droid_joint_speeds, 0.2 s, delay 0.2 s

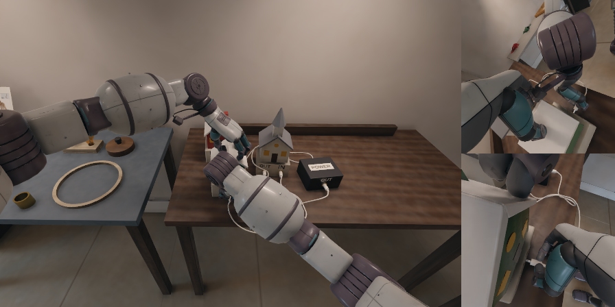R joints 43 17 -45 97 17 -111 147, 662 -43 24, 31 37 -88, -11 -90 -41, 0, tips 24 43 134, 28 69 136, 9 56 78. L joints 92 25 -89 76 116 -64 -81, 731 -49 205, 20 -10 -98, 48 88 1, 55, tips 17 -19 153, 28 -96 154, 6 -92 154. Torso joints 553. Base. Camera 126 -5 704, 77 -6 -64, -8 -100 0

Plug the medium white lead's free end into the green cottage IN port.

[0.05, -0.02, 0.00, -0.08, 0.01, 0.04, -0.02, 1.00, -0.005, 0.001, -0.007, 0.000, 0.001, 0.005, 0.000, 0.000, 0.000, 0.01, 0.00, 0.00, 0.01, 0.00, 0.00, 0.01, 0.66, 0.000, 0.000, 0.000, 0.000, 0.000, 0.000, 0.000, 0.000, 0.000, -0.002, 0.000, 0.000, 0.00]
